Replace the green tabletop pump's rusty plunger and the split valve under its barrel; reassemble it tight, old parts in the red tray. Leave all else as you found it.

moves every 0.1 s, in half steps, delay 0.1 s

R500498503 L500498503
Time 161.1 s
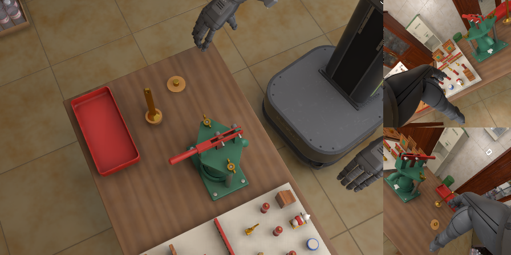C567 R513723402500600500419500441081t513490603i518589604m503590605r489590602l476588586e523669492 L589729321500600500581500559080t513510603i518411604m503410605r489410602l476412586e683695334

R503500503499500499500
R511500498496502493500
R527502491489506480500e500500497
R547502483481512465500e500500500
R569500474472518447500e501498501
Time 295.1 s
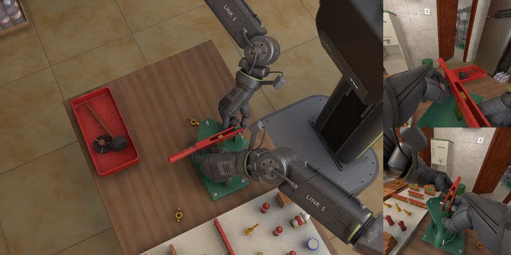C567 R525739345520583448409496459000t513536602i513560603m506538553r491536547l482535543e501690442 L505739333471574560591503541000t514462602i513442603m505462552r491464547l482465543e597695269

hold
hold
hold
hold
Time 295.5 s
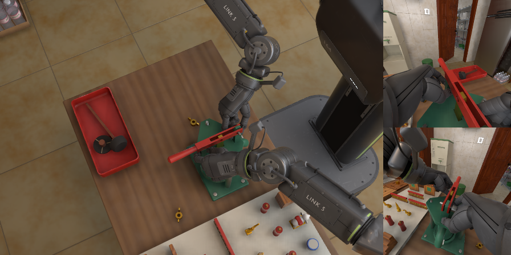C567 R525739345520583448409496459000t513536602i513560603m506538553r491536547l482535543e501690442 L505739333471574560591503541000t514462602i513442603m505462552r491464547l482465543e597695269

hold
hold
hold
hold
hold
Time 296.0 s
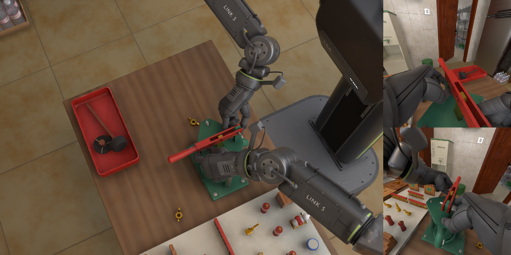C567 R525739345521583448409496459000t513536602i513560603m506538553r491536547l482535543e501690442 L505739333471574560591503541000t514462602i513442603m505462552r491464547l482465543e597695269

hold
hold
hold
hold
hold
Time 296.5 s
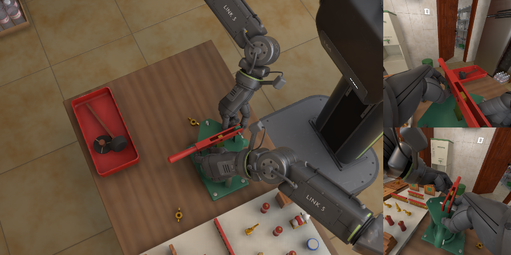C567 R525739345521583448409496459000t513536602i513560603m506538553r491536547l482535543e501690442 L505739333471574560591503541000t514462602i513442603m505462552r491464547l482465543e597695269

hold
R503508500503500500500 L503506500501500498500
R504508498506500499500 L504508498504500501500
R504508498507500500500 L504508498507500500500
hold
L504508498503500500500
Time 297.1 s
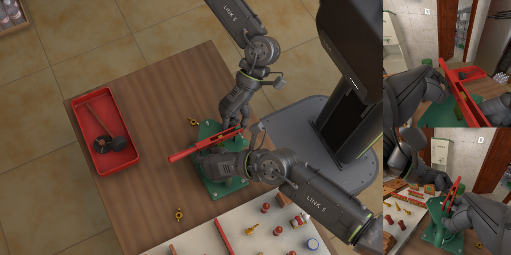C567 R525739345520584449409497458000t513537602i513560603m506538553r491536547l482535543e501689442 L505739333470573561591503541000t514461602i513442603m505462552r491464547l482465543e598696269

R503510500502500501500 L504510498
L504512498500500500500
R503512500 Lt503467476
hold
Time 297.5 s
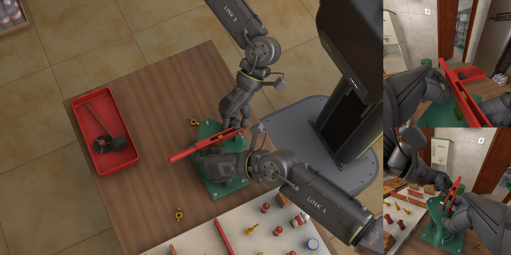C567 R525739345519584450409496458000t513537601i513560603m506538553r491536547l482535543e501689441 L505739333470572562591503540000t514461602i513442603m505462552r491464547l482465543e598697269

hold
Rt504531479
hold
hold
hold
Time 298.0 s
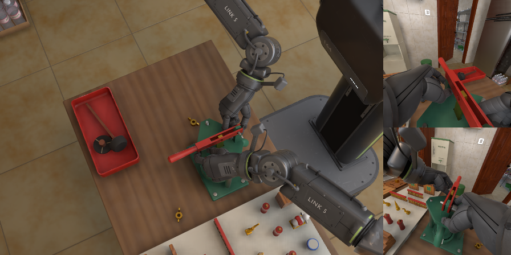C567 R525740345519584449409496458000t513537601i513561603m506538553r491536547l482535543e501689441 L505739333470572562591504540000t514461602i513441603m505462552r491464547l482465543e598697269

hold
hold
hold
hold
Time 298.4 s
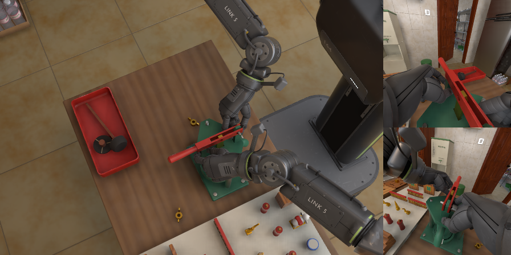C567 R525740345519584449409496458000t513537601i513561603m506538553r491536547l482535543e501689441 L505739333470572562591504540000t514461602i513441603m505462552r491464547l482465543e598697269

hold
hold
hold
hold
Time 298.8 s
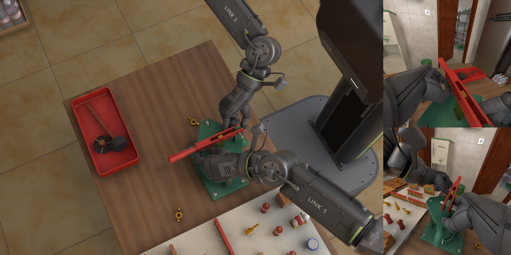C567 R525740345519584449409496458000t513537601i513561603m506538553r491536547l482535543e501689441 L505739333470572562591504540000t514461602i513441603m505462552r491464547l482465543e598697269

hold
hold
hold
hold
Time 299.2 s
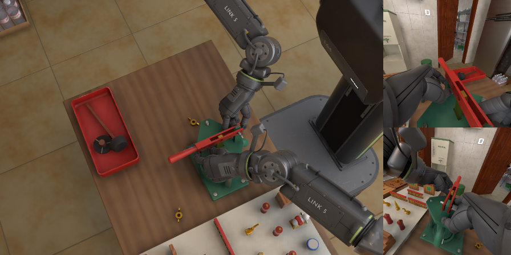C567 R525740345519584449409496458000t513537601i513561603m506538553r491536547l482535543e501689441 L505739333470572562591504540000t514461602i513441603m505462552r491464547l482465543e598697269

hold
hold
hold
hold
hold
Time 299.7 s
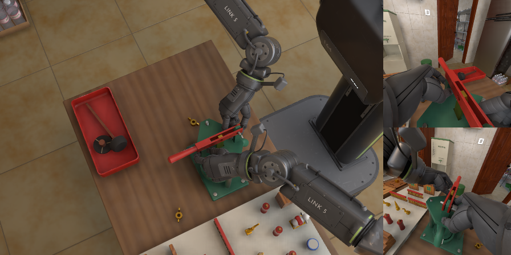C567 R525740345519584450409496458000t513537601i513561603m506538553r491536547l482535543e501689441 L505739333470572562591504540000t514461602i513441603m505462552r491464547l482465543e598697269

hold
hold
hold
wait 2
Lt501467476i511552458
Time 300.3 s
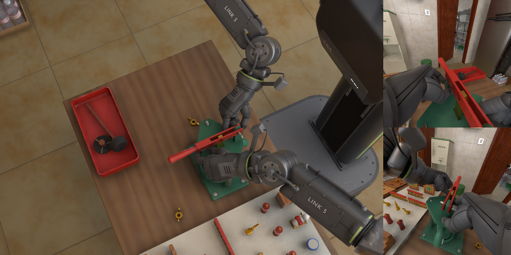C567 R525740345519584449409496458000t513537601i513561603m506538553r491536547l482535543e501689441 L505739333470572562591504540000t514461602i513441603m505462552r491464547l482465543e598697269

hold
hold
hold
hold
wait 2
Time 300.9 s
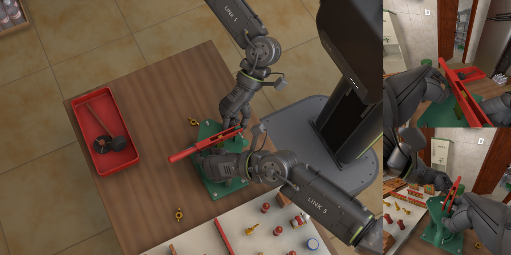C567 R525740345519584450409496458000t513537601i513561603m506538553r491536547l482535543e501689441 L505739333470572562591504540000t514461602i514441603m505462552r491464547l482465543e598697269

hold
hold
hold
hold
hold
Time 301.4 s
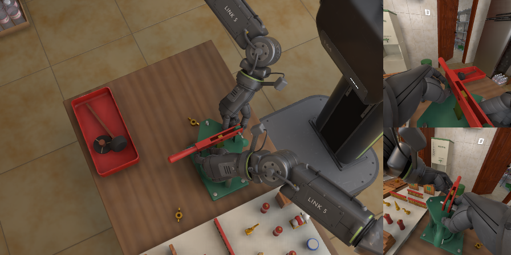C567 R525740345519584450409496458000t513537601i513561603m506538553r491536547l482535543e501689441 L505739333470572562591504540000t514461602i514441603m505462552r491464547l482465543e598697269

hold
R504510498504502498500 L504510498504500498500
R504510498507502500500 L504510498506500499500
L504510498506500499500
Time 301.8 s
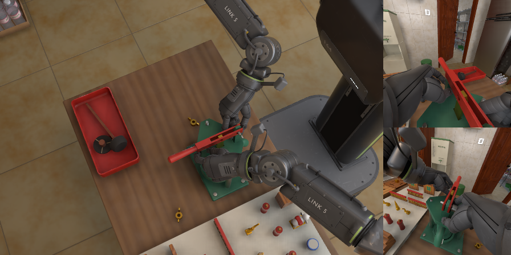C567 R525740345519584450409496458000t513537601i513561603m506538553r491536547l482535543e501689441 L505739333470572562591504540000t514460602i514441603m505462552r491464547l482465543e598697269

hold
R503510500503500500500 L504510498503500500500
L503512500
hold
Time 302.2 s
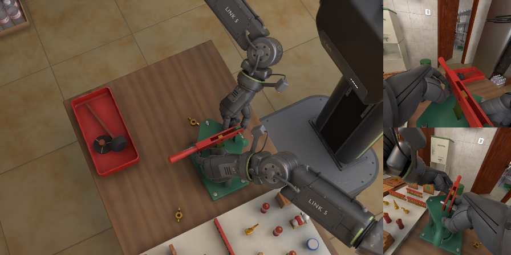C567 R525740345518585451409496459000t513537601i513561603m506538553r491536547l482535543e501688440 L506739333469570564591503540000t514460602i514441603m505462552r491464547l482465543e599698268

L503512500
R503512500
hold
hold
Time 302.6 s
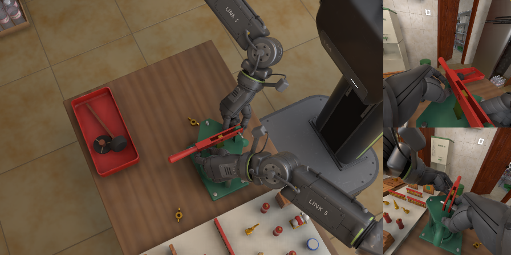C567 R525740345518585451409496459000t513538601i512561603m506538553r491536547l482535543e501688440 L506739333469570564591504540000t514460602i514440603m505462552r491464547l482465543e599698268

hold
Rt503529480i512446459
hold
hold
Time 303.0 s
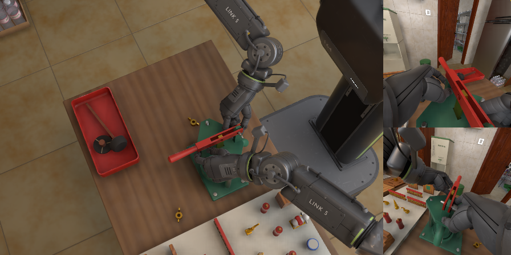C567 R525740345518585451409496459000t513538601i513562603m506538553r491536547l482535543e501688440 L506739333469570564591504540000t514460602i514440603m505462552r491464547l482465543e599698268

hold
hold
hold
hold
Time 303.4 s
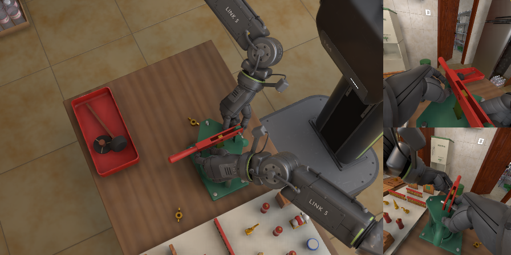C567 R525740345518585451409496459000t513538601i513562603m506538553r491536547l482535543e501688440 L506739333469570564591504540000t514460602i514440603m505462552r491464547l482465543e599698268

hold
hold
hold
hold
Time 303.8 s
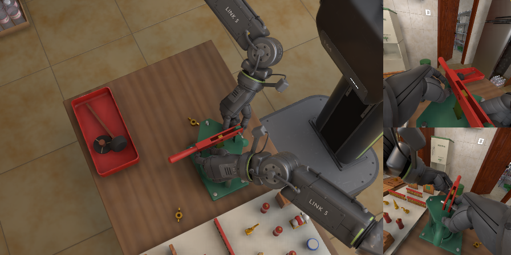C567 R525740345518585451409496459000t513538601i513562603m506538553r491536547l482535543e501688440 L506739333469570564591504540000t514460602i514440603m505462552r491464547l482465543e599698268

hold
hold
hold
hold
hold
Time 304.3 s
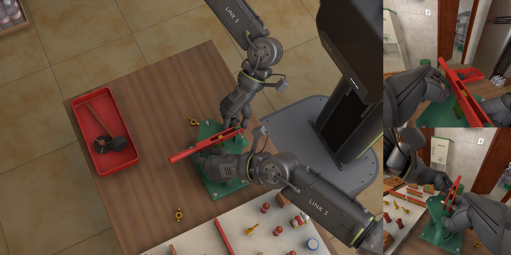C567 R525740345518585451409496459000t513538601i513562603m506538553r491536547l482535543e501688440 L506739333469570564591504540000t514460602i514440603m505462552r491464547l482465543e599698268

hold
hold
hold
hold
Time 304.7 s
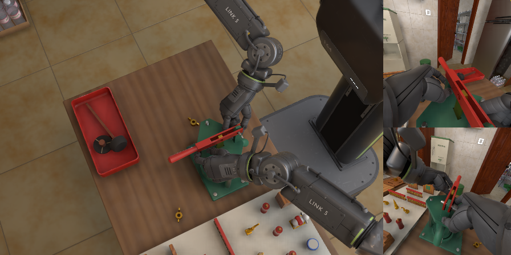C567 R525740345518585451409496459000t513538601i513562603m506538553r491536547l482535543e501688440 L506739333469570564591504540000t514460602i514440603m505462552r491464547l482465543e599698268

hold
hold
hold
hold
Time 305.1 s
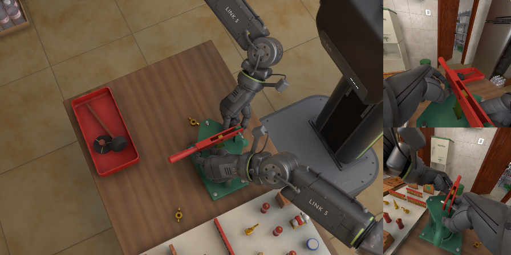C567 R525740345518585451409496459000t513538601i513562603m506538553r491536547l482535543e501688440 L506739333469570564591504540000t514460602i514440603m505462552r491464547l482465543e599698268

hold
hold
hold
hold
hold
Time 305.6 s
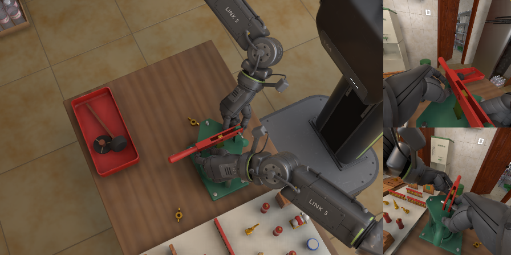C567 R525740345518585451409496459000t513538601i513562603m506538553r491536547l482535543e501688440 L506739333469570564591504540000t514460602i514440603m505462552r491464547l482465543e599698268

hold
hold
hold
hold
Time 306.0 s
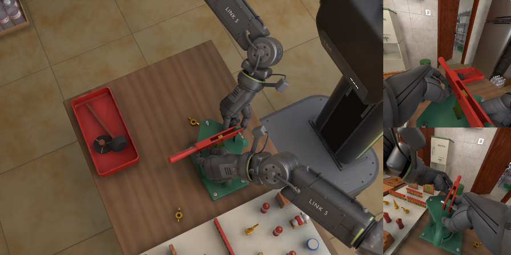C567 R525740345518585451409496459000t513538601i513562603m506538553r491536547l482535543e501688440 L506739333469570564591504540000t514460602i514440603m505462552r491464547l482465543e599698268

hold
hold
hold
hold
hold
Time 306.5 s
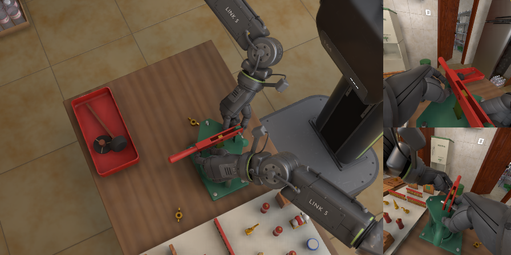C567 R525740345518585451409496459000t513538601i513562603m506538553r491536547l482535543e501688440 L506739333469570564591504540000t514460602i514440603m505462552r491464547l482465543e599698268

R504510498504500498500 L504512498501500498500
R504510498507500500500 L504512498506500499500
hold
L504510498506500499500
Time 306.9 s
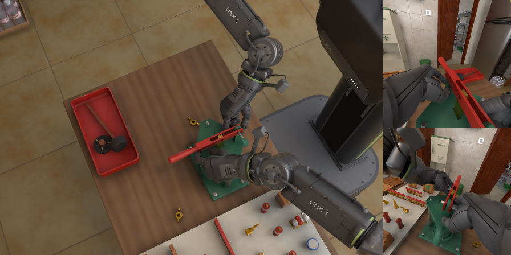C567 R525740345518586453409496459000t513538601i513562603m506538553r491536547l482535543e501688439 L506739333469569565591504540000t514460602i514440603m505462552r491464547l482465543e599699268

hold
L503512500
hold
hold
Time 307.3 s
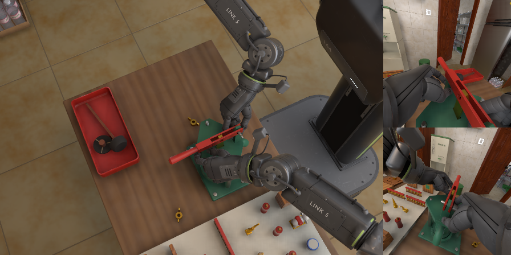C567 R525740345517587453409496459000t513538601i513562603m506538553r491536547l482535543e501687439 L506739333468568566591503540000t514460602i514440603m505462552r491464547l482465543e600699268

R504512501
L504512498
hold
hold
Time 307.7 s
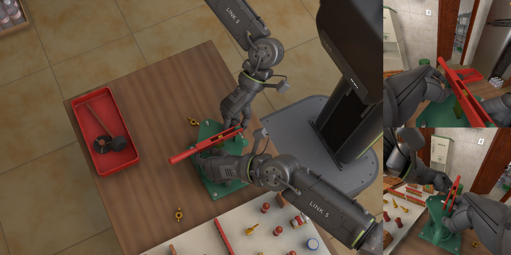C567 R525740345517587453409496459000t513538601i513562603m506538553r491536547l482535543e501687439 L506739333468568566591503540000t514459602i514440603m505462552r491464547l482465543e600699268

hold
hold
hold
hold
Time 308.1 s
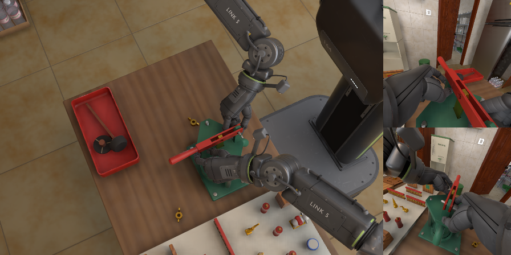C567 R525740345517587453409496459000t513539601i513562603m506538553r491536547l482535543e501687439 L506740333468568566591503540000t514459601i514439603m505462552r491464547l482465543e600700268

hold
hold
hold
hold
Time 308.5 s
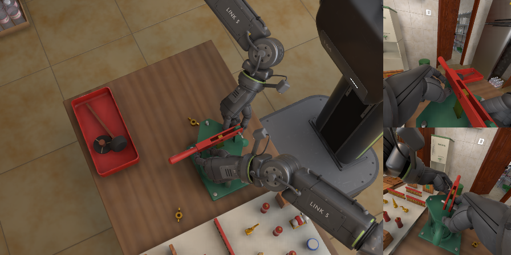C567 R525740345517587453409496459000t513539601i513562603m506538553r491536547l482535543e501687439 L506740333468568566591503540000t514459601i514439603m505462552r491464547l482465543e600700268

hold
hold
hold
Lt501470477
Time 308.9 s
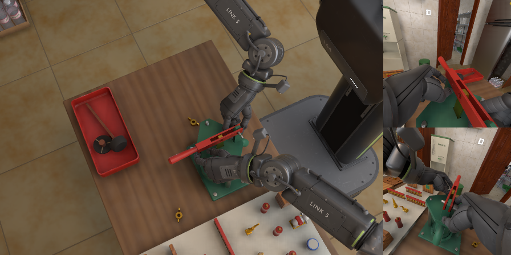C567 R525740345517587453409496459000t513539601i513562603m506538553r491536547l482535543e501687439 L506740333468568566591503540000t514459601i514439603m505462552r491464547l482465543e600700268

hold
hold
hold
hold
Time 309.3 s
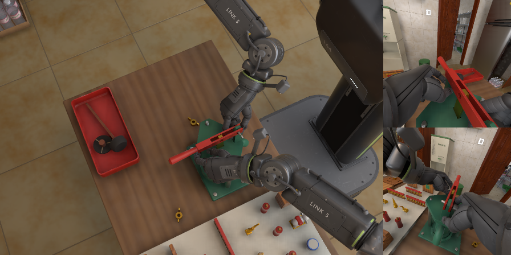C567 R525740345517587453409496459000t513539601i513563603m506538553r491536547l482535543e501687439 L506740333468568566591503540000t514459601i514439603m505462552r491464547l482465543e600700268

hold
hold
hold
hold
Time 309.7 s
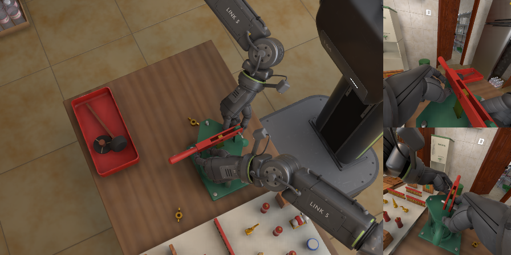C567 R525740345517587453409496459000t513539601i513563603m506538553r491536547l482535543e501687439 L506740333468568566591503540000t514459601i514439603m505462552r491464547l482465543e600700268

hold
hold
hold
hold
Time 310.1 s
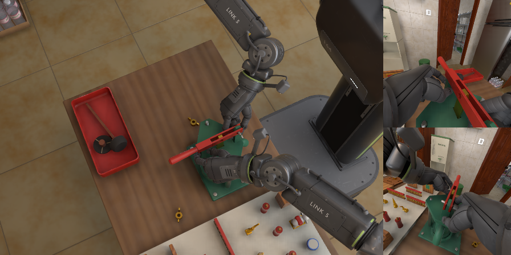C567 R525740345517587453409496459000t513539601i513563603m506538553r491536547l482535543e501687439 L506740333468568566591503540000t514459601i514439603m505462552r491464547l482465543e600700268

hold
hold
hold
hold
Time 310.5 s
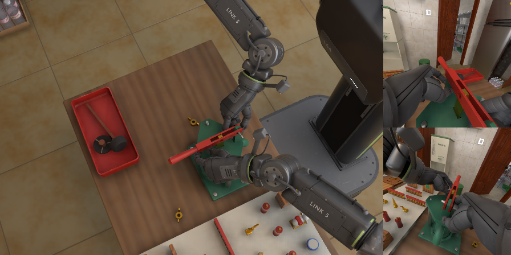C567 R525740345517587453409496459000t513539601i513563603m506538553r491536547l482535543e501687439 L506740333468568566591503540000t514459601i514439603m505462552r491464547l482465543e600700268

hold
hold
hold
hold
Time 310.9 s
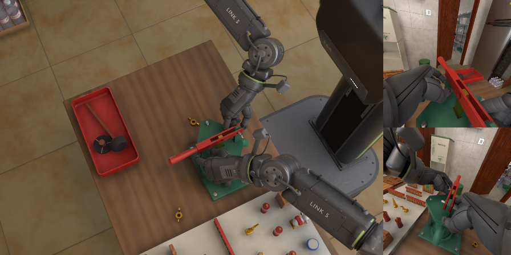C567 R525740345517587453409496459000t513539601i513563603m506538553r491536547l482535543e501687439 L506740333468568566591503540000t514459601i514439603m505462552r491464547l482465543e600700268

hold
hold
hold
hold
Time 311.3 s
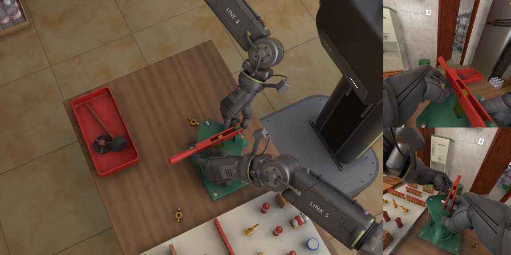C567 R525740345517587453409496459000t513539601i513563603m506538553r491536547l482535543e501687439 L506740333468568566591503540000t514459601i514439603m505462552r491464547l482465543e600700268

R504510498503500500500 L503510500501500498500
R504510498506500499500 L506512499506500499500
R507510498507500500500
L506510499506500499500
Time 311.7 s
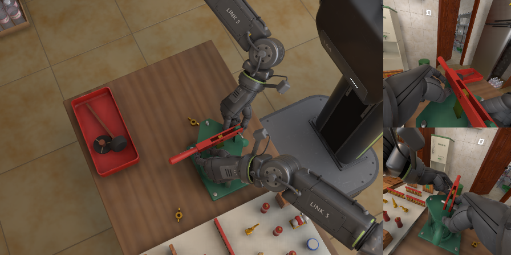C567 R525740345517587454409496459000t513539601i513562603m506538553r491536547l482535543e501687438 L506740333468567567591503540000t514459601i514439603m505462552r491464547l482465543e600700268

R506510499
L504512498
R503512500501500498500
hold
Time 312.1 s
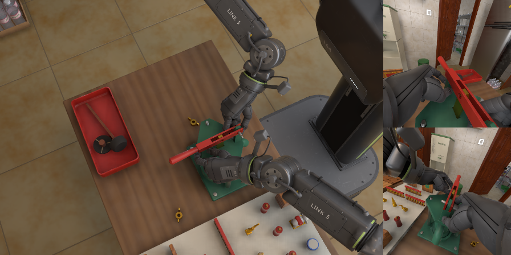C567 R525740345516588455409496459000t513539601i513563603m506538553r491536547l482535543e501687437 L506740333468565568591503540000t514459601i514439603m505462552r491464547l482465543e601701268

hold
hold
R506510499504500498500
R506510499507500498500 L504512498504500498500
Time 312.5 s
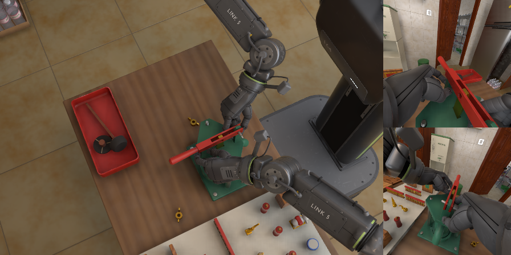C567 R525740345516588455409495459000t513539601i513563603m506538553r491536547l482535543e501687438 L506740333467565568591503540000t514459601i514439603m505462552r491464547l482465543e601701268

R507510498508500499500 L506512499507500498500
L506510499506500499500
R506512499504500501500
L504512498
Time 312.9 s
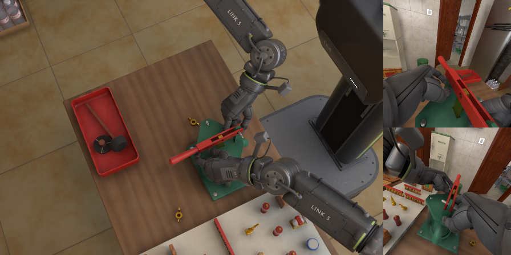C567 R525740345516589457409496459000t513539600i513563603m506538553r491536547l482535543e501686436 L506740333467564570591503540000t514459601i514439603m505462552r491464547l482465543e601701267

L504512498501500498500
R503510500501500498500t504527481i512445459
hold
hold
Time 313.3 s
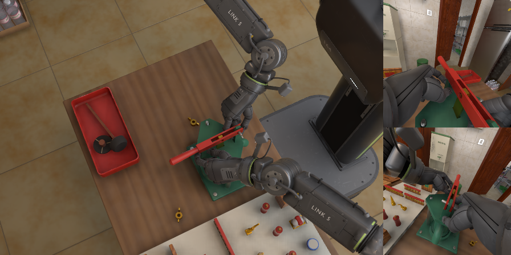C567 R525740345515589457409496459000t513539600i513563603m506538553r491536547l482535543e501686436 L506740333467563570591503540000t514459601i514439603m505462552r491464547l482465543e602702267

hold
R504510498506500499500 L506512499504500498500
R504510498508500499500 L507512498507500498500
Re502494487
R506512499506500499500 L504510498506500499500
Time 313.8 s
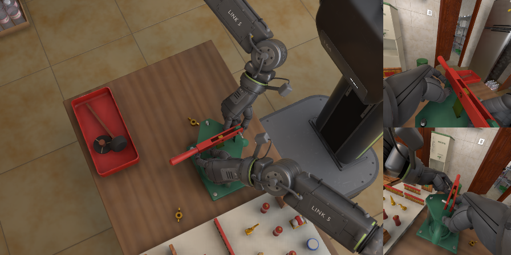C567 R525740345515590458409496459000t513539600i513563602m506538553r491536547l482535543e502686436 L506740333467562571591503540000t514458601i514438603m505462552r491464547l482465543e602702267

R506512499503500500500
L504512498
hold
hold
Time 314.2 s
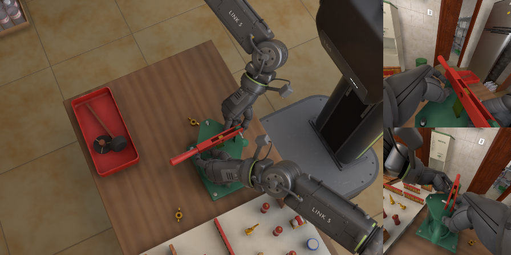C567 R526740345514590459409496460000t513540600i513563602m506538553r491536547l482535543e502685435 L506740333467560572592503540000t514458601i514438603m505462552r491464547l482465543e602703267

hold
R504512498506500499500 L504512498502500497500
R504510498508500499500 L504514498507500498500
L504512498
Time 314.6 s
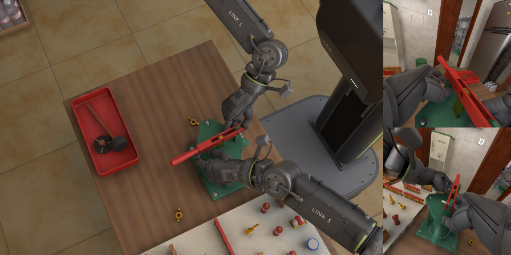C567 R526740345514590459409496460000t513540600i513563602m506538553r491536547l482535543e502685435 L506740333466560572592503540000t514458601i514438603m505462552r491464547l482465543e602703267

L504510498
R504512498503500500500 L504510498
L504512498501500498500
hold
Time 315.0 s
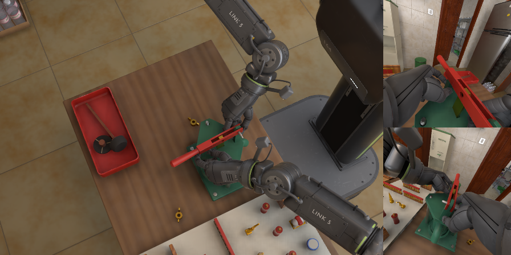C567 R526740345514591461409497460000t513540600i513563602m506538553r491536547l482535543e502684434 L506740333466558574592502540000t514458601i514438603m505462552r491464547l482465543e603704267

hold
hold
L504512498501500498500
R506512499506500499500e504488488 L506514499506500499500
